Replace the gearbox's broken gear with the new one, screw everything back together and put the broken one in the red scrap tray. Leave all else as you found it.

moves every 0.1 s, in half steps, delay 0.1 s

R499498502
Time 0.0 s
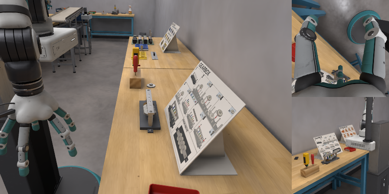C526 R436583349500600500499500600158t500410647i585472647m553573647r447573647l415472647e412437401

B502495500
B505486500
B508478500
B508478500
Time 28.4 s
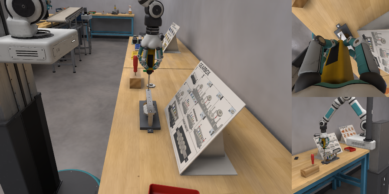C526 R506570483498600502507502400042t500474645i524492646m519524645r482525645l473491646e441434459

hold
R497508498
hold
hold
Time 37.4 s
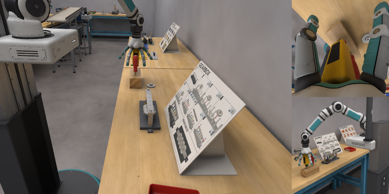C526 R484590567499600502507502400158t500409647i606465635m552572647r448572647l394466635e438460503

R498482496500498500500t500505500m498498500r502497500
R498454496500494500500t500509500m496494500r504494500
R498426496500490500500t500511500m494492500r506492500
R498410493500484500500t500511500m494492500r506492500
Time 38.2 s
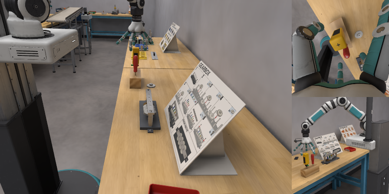C526 R485563563499600502527502404128t500427647i613464629m542558647r458558647l387463629e433447495

R514478424500472500500t500506500m494491500r507491500
R516508413497470500500t500507500m494491500r507491500
R517526408497468500500t500508500m493491500r507491500
R515532407500468500500t500508500m493491500r507491500
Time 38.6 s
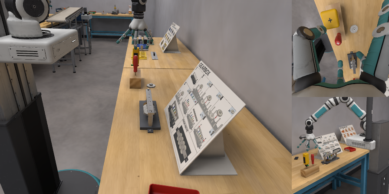C526 R488561547499600501547502412105t500435647i613464629m534547647r466547647l387463629e432440486

R517530408500466500500t500508500m493491500r507491500
R516530410498466499500t500508500m493490497r507490496
R514530412498466499500t500509500m493490493r507490492
R514530412500466500500t500510500m493491489r506491489
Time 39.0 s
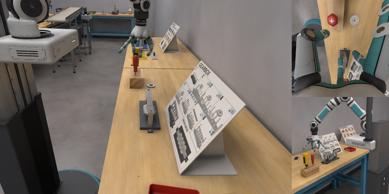C526 R492568527499600501568502426079t500445647i613464629m526536645r475535645l387463629e434437479

R517530411501466498500t500511498m494492488r506492489
R517530411500466497500t500511494m494492492r503495494
R514530412498466499500t500511491m498497497r502496497
R514530412498466499500t500511488m498497499r502497499
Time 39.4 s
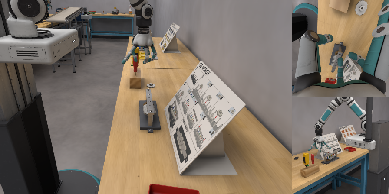C526 R496575509499600501584501446053t500459643i613464629m518525633r481526633l387463629e438437472

R517530408498466499500t500510491r502497499
R516530406498466499500t500506498i499500500m498497499r502498499
R516532406500468500500t500505500i496501504m495493496r505493496l502501502
R515532407500468500500t500497501i501500500m500499500r501500500l500501500
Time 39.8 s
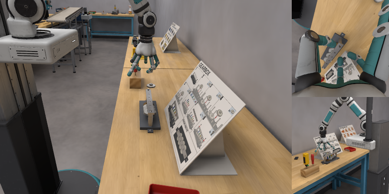C526 R500582489499600500595501469041t500470634i612464630m516522632r483523632l387463629e443438466

R515532407498470499500t500500498m501501501r499501501l499500499
R515532407498472499500t500502498r499502502
R517536408498474499500t500503499i501499499m501502501r499501501
R517540411498476499500
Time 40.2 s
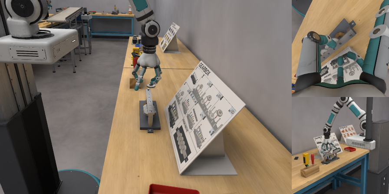C526 R504590469499600500600501491039t500471633i612464630m516522632r484522633l387463629e450441457

R515546427498480499500
R506554454498486499500
R500554477498492499500
R499542492
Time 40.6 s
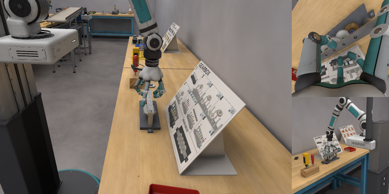C526 R507601456499600500600501504039t500472633i613463629m516522633r484522633l387463629e458447451

R500524497
R498510499501500498500
hold
hold
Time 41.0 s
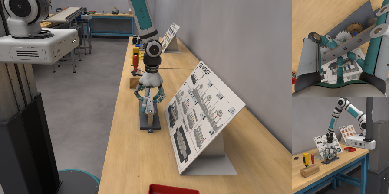C526 R507606456500600500600500505039t500472633i613463629m516522633r484522633l387463629e462452451

hold
Rt500504500m498497500r502497500
Rt500505500m497496500r503496500
Rt500505500m497496500r503496500
Rt500505500m497496500r503496500
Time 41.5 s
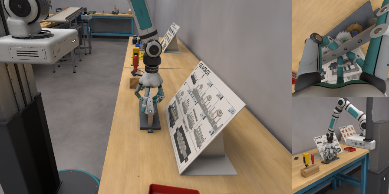C526 R507606456500600500600500505032t500476633i613463629m514520633r486520633l387463629e462452451

Rt500505500m497496500r503496500
Rt500499500m497496500r503496500
Rt500501498m499498498r501498498l501500501
Rt500504496i497501502m498497497r502497497l504501504
Rt500508495i494502505m498496496r502496496l506502505
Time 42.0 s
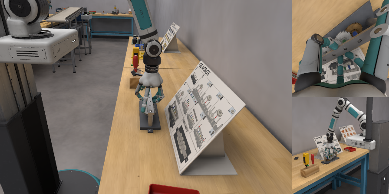C526 R507606456500600500600500505026t500477633i613463629m512517633r488517633l387463629e462452451

Ri494502505l506502506
R498490499t500507496i494502505m498495497r502495497l506502505
R498476499i494502505l506502505
R499460504i494502505l506502505
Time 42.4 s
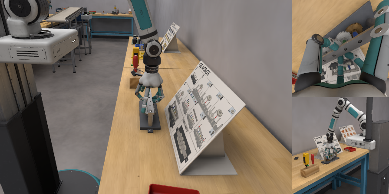C526 R507605456500600500600500505025t500479632i606465635m511517632r489516632l394465635e461452451

R503446512500500503500i494502504l506502504
R508452535499500504500i494502504
R517470565499500504500i495502503r502494497
R524492588499500507500i494502503l504501502
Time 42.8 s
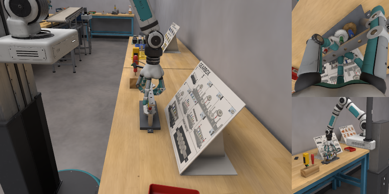C526 R508596460498600500600502505025t500479632i599468640m511517632r489516632l401468640e457446452

R527508598500500510500i495502503l505502503
R530518601500500510500i495502503r501494497l505502503
R533520600501500508500i495502502m499494497l504502502
R535520597503500510500i497501501
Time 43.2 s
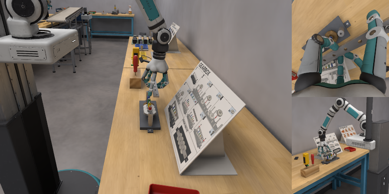C526 R514597480492600498600508505025t500479632i593470643m511517632r489516632l405469643e460453463

R542520595503500510500i498501501l503501501
R554522586501500508500l503501501
R565522572501500508500
R565534557501500508500
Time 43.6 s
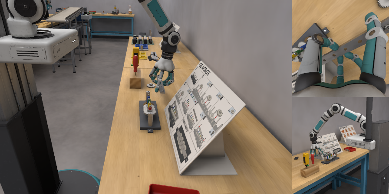C526 R524602501484599498599516505025t500479632i590471645m511516632r489516632l410471644e466469474

R556554542501502506500
R540568527502502504500
R523568513502500504500
R508558503
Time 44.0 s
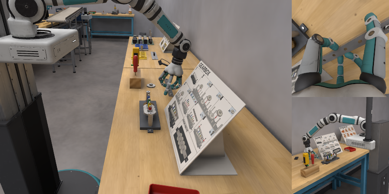C526 R535614511478598498597522504025t500479632i589471645m511516632r489516632l411471645e472493478

R501542498
R500524497
hold
R498500499
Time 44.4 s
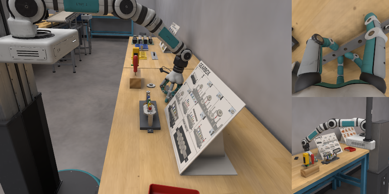C526 R537624512477597499597523504025t500479632i590471645m511516632r489516632l411471645e473505478

hold
hold
R498498499m500494498r500494497
hold
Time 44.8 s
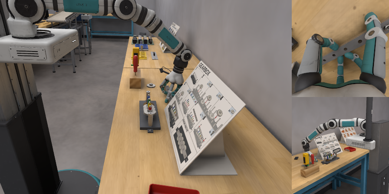C526 R537624512477597499597523504024t500479632i590470645m511516632r489516632l410471645e473506478

hold
hold
Rt500505497m500496498r500495498
R497500498t500501499i499500500m500499499r500499499
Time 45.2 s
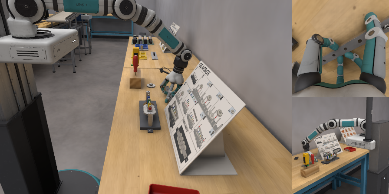C526 R537624512477597499597523504025t500479633i590470645m512516632r488516632l410471645e473506478

Rt500499500i500499500m500501500r500501500
Ri500501500m501501500
Rt500500499i500501500r499501500
Rt500499499i500501500m501501500
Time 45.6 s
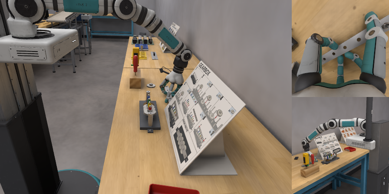C526 R537624512477597499597523504026t500477633i590470645m512517632r489517632l410471644e473506478

Rt500497500m503504500r497503500
R497496498t500494500i508498496m505507500r494507500l495498497
R497478498t500496500i512497493m506507500r494508500l487496493
R497454498i518495488m503504501r497505501l480494487
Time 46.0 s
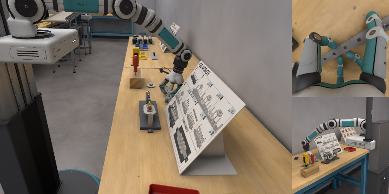C526 R537623512477597499597523504036t500473633i594469643m515521632r485521632l408470643e473505478

R491426493500498497500m501501501r500501501l484495489
R482410483501498496500i510497492l490497492
R465416467502498494500i506498495m499499500l495498496
R447438448499498494500r500499500l497499497
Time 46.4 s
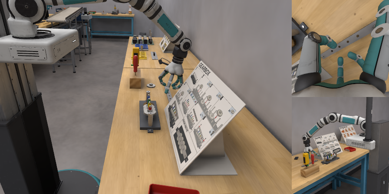C526 R535608510480598499598520506041t500472632i610465632m517523633r483523633l390464631e472489478

R437462432499496494500
R436480420501496493500
R441488410501496493500l496499497
R452490403501496493500l496499496
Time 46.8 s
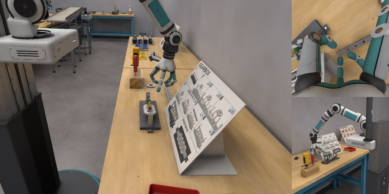C526 R522601495486599499599514508040t500472632i613464629m516523633r483523633l391465633e466466471

R460490399501496493500
R464490397501496493500
R470490397499496492500
R473492396499496492500
